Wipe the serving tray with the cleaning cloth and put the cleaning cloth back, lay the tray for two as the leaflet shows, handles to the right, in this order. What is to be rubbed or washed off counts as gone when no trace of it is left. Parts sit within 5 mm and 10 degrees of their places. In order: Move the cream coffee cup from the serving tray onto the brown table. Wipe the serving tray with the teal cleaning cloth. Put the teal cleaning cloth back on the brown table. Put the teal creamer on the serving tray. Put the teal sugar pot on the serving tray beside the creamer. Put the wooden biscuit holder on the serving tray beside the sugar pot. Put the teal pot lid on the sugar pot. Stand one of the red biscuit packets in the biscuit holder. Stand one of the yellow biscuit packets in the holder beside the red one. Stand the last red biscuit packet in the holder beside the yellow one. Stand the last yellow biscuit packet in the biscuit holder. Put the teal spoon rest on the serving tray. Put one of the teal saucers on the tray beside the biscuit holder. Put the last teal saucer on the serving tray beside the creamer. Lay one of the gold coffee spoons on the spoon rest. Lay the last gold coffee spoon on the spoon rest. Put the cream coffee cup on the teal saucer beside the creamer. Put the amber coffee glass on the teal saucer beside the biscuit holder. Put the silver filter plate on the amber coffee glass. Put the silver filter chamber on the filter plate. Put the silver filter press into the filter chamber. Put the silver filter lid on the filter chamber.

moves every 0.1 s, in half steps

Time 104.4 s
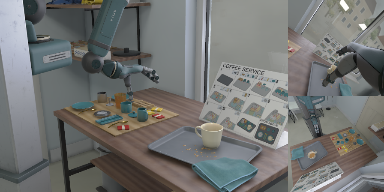C517 R497588554541588525579452538096t515488623i521606624m504606625e480473541

hold
R517492499497502506500
R541478497493506513500
R566460496489508520500
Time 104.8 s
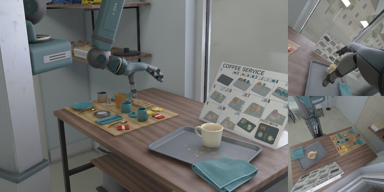C517 R502586554536591521583458537096t515488623i521606624m504606625e478466538

R585450494485510527500
R595444495483510530500
R597442492484510532500
R597444492484510532500
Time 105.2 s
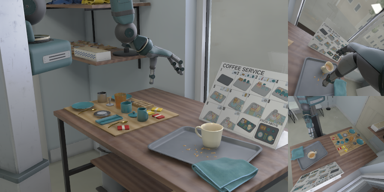C517 R518576553520597511591478535096t515488623i521606624m504606625e465446526

R597446492486508533500
R599446491486508533500
R597446490487506532500
R599446491487506532500
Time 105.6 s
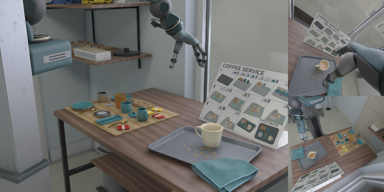C517 R540564551494600499595506530096t515488623i521606624m504606625e462442521

R599448491488506533500
R597450490488506533500
R596450491490504531500
R580456493491504527500
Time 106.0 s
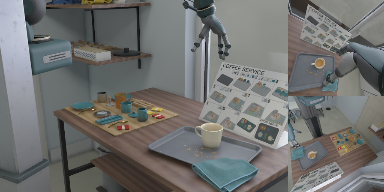C517 R559553549471595492592530525096t515488623i521606624m504606625e472451521

R561466494494502521500
R537480496498502511500
R515492498499500504500
R503498500500500500500
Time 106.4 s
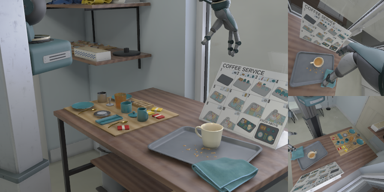C517 R565550548463592490589538523096t515488623i521606624m504606625e479459522

hold
hold
R500502500
R500510500e500508500
R499520499e500520500
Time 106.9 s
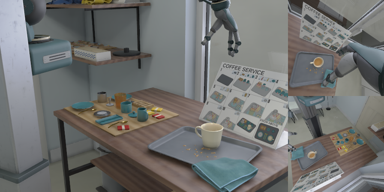C517 R566550548464593491590537523096t515488623i521606624m504606625e479460522

R500530500e499532499
R500538500e500540500
R500546500e500544500
R500556500e503548500
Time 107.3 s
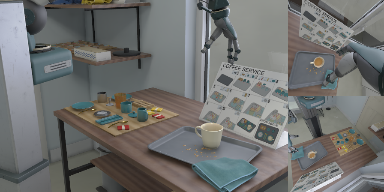C517 R565558548464593491590538523096t515488623i521606624m504606625e479468522

R500550500e501546501
R500546500e500544500
R500542500e500544500
R500544500e500544500
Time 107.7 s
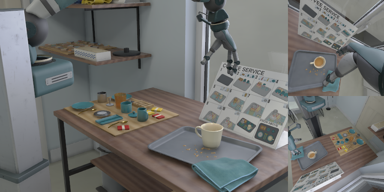C517 R565569548464593491590538523096t515488623i521606624m504606625e480477522

R500542500e500542500
R500542500e500542500
R500540500e500542500
R500544500e500544500
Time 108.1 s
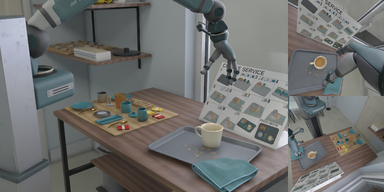C517 R565576548464593491590538523096t515488623i521606624m504606625e480486522

R500542500e500542500
R500540500e500540500
R500536500e500538500
R500540500e500540500
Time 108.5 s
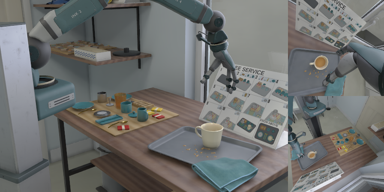C517 R566585548464593491590537523096t515488623i521606624m504606625e480495522

R500540500e500540500
R500542500e500540500
R500538500e499538499
R499538499e499538499
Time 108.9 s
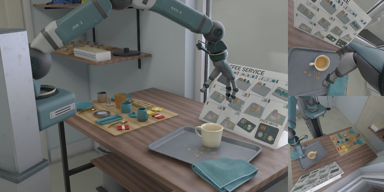C517 R566594548464593491590537523096t515488623i521606624m504606625e480503522

R500538500e499540499
R500542500e500542500
R500542500e500542500
R500540500e500542500
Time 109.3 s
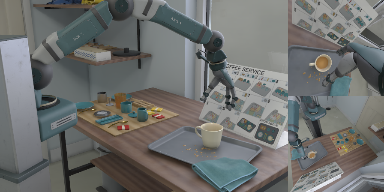C517 R566602548464593491590538523096t515488623i521606624m504606625e480511522

R500534500e497540500
R500528500e496536499
R500518500e497524500
hold
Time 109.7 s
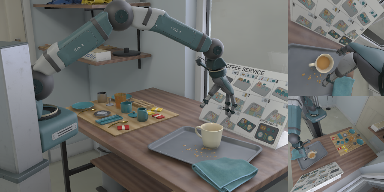C517 R566609548464593491590537523096t515488623i521606624m504606625e479519522

hold
hold
hold
hold
R496528504
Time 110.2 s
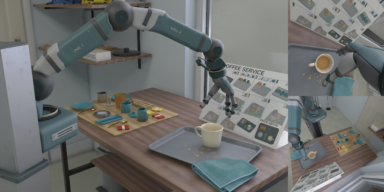C517 R566609548464593491590537523096t515488623i521606624m504606625e479519522

R492558509500498500500
R490580510
R490584510500498500500
R489572509500498500500
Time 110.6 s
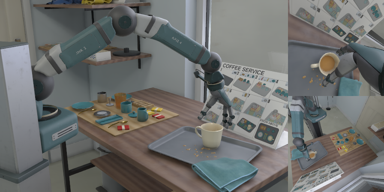C517 R564623550463593490589538524096t515488623i521606624m504606625e482524524

R490552505
R490536499
R490526496
R493514499
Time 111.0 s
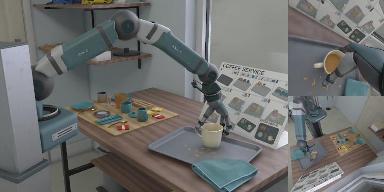C517 R562632550464593490589538525096t515488623i521606624m504606625e484526524

R497506500
hold
Rt500505501m500495500
hold
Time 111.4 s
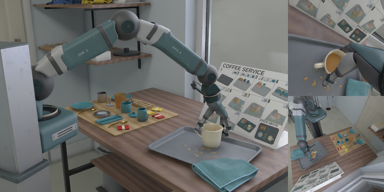C517 R562633550464593490589538525096t515489623i521606624m504605625e484526524

Rm500495500
Rt500506500m500495500
Rt500506500m500495500
Rt500506500m500495500
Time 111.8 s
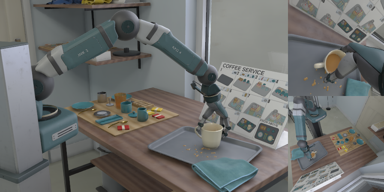C517 R562633550464593490589538525091t515497624i521606624m504599625e484526524

Rt500501500i500499500m500499500
Rt500513502i500491503m500495501
Rt500527501i499483504m500490500
Rt501537498i499477504m500486500
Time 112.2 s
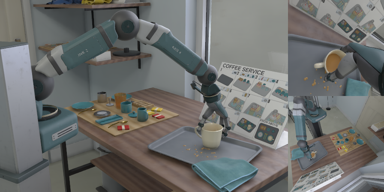C517 R561633550464593490589538525087t516499625i521602625m504599625e484526524

Ri499480503
Ri499484503
Rm501490500
hold
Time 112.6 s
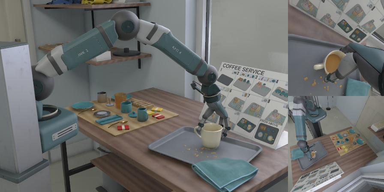C517 R561633550464593490589538525085t515497624i521597627m504596625e484526524

hold
R492484509500498500500
R481466518500496500500
R466458534501492499500
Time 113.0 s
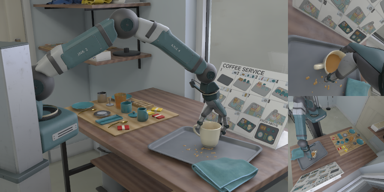C517 R560630552464593489589538526085t515498624i521598627m504597626e482524525

R449458546500488500500
R441462554500486500500t503538498i499486502m500489500
R438462557500486500500
R444468551500488500500
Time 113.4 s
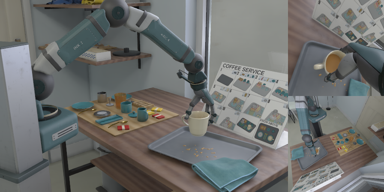C517 R549622562466593486586537534085t515498624i521599626m504596626e474515529

R453472544500490500500
R464480535500492500500
R474484525499494501500
R486490515499496501500
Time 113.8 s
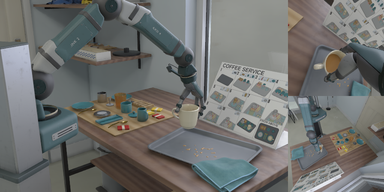C517 R541618569467593484584537539085t515497624i521599626m504596626e469510531

hold
hold
hold
B504500499
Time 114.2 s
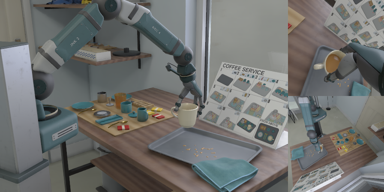C517 R540618570466593484583538540085t515497624i521599626m504596626e468510531

B515500497
B530500494
B544500492
B554500490
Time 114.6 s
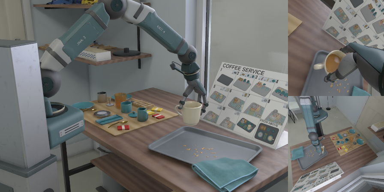C517 R547618577466593484584538539085t515497624i521598626m504596626e474510540

B559499488
R500498500 B558499488
Rt504539498i499486502 B551499490
B540500494
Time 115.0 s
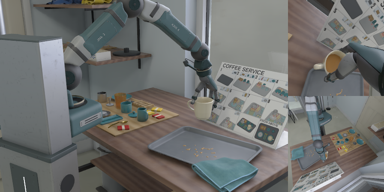C517 R561618593465593485585538536085t515498624i521599626m504596626e488510558

B526500496
hold
hold
hold
